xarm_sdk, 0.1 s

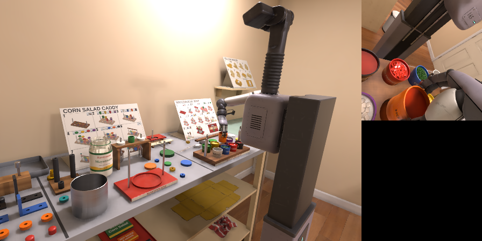R 390 -236 961, 0 0 -100, -70 71 0, 46, tips 13 6 105, 20 65 105, 5 65 105, -8 37 47. Base. Camera -291 806 1317, 69 -68 -23, -69 -72 6
arm.set_servo_cartesian([390.2, -236.4, 960.7, 179.8, 0.0, -135.4])
arm.set_gripper_position(489)
arm.move_thumb(13.2, 5.7, 104.5)
arm.move_index(20.2, 64.8, 105.3)
arm.move_middle(5.5, 64.7, 104.9)
arm.move_ring(-8.2, 36.5, 46.6)
base.move(0.0, 0.0, 0.0)

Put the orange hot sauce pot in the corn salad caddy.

arm.set_servo_cartesian([389.2, -234.1, 948.5, 180.5, -0.5, -135.4])
arm.set_gripper_position(335)
arm.move_thumb(14.4, 20.7, 103.5)
arm.move_index(19.1, 57.9, 104.6)
arm.move_middle(5.3, 57.6, 103.3)
arm.move_ring(-8.2, 36.1, 46.6)
base.move(0.1, -0.1, 0.0)
